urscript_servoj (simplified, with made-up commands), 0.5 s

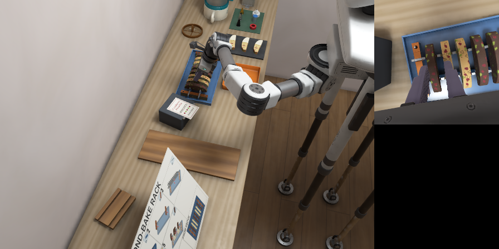R joints -50 103 90 122 100 76 -72, 722 -85 957, 37 -2 -93, -5 -100 0, 25. Torso joints 641. Base. Camera 573 1127 2107, 10 -63 -77, -98 -18 2
servoj([-0.8753, 1.7957, 1.5753, 2.1314, 1.7470, 1.3206, -1.2626])
rq_move(198)
set_torso([0.641])
set_base([0.000, 0.000, 0.0000])

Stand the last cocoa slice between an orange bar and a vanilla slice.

servoj([-0.5887, 1.9041, 1.4776, 1.9867, 1.6548, 1.5206, -1.5707])
rq_move(21)
set_torso([0.640])
